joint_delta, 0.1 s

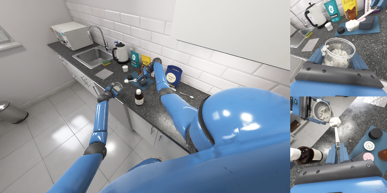R joints 22 53 50 46 -99 99, 722 -307 153, 26 65 -71, 93 -37 0, 13. L joints -21 33 69 26 -39 118, 750 -111 122, 71 -57 -40, -69 -50 -52, 77. Torso joints 712. Base. Head -29 50. Camera 99 -37 724, 56 -31 -77, -48 -88 0

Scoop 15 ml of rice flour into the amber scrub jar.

R500500500500500500487 L538450603620375454490 B500500500
